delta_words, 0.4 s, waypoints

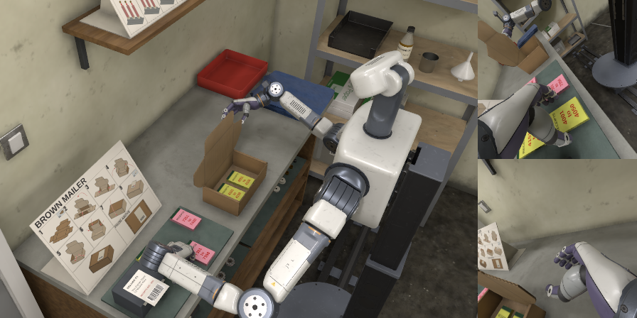R 34 1207 1465, -41 50 -76, -88 0 48, 48, tips 15 15 124, 21 78 126, 4 79 125, -13 79 121, -28 81 109. L -113 1300 829, 0 100 0, -48 0 -88, 77, tips 15 -1 125, 21 -93 126, 4 -93 125, -12 -93 122, -28 -94 107. Base. Camera 1346, 4 69 72, 100 -5 0

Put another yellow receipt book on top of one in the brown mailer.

R right 0 open 1t500500500i500500500m500500500r500500500l500500500 L down 21 tipaway 0 close 9t500493500i500503500m500503500r500504500l500503501
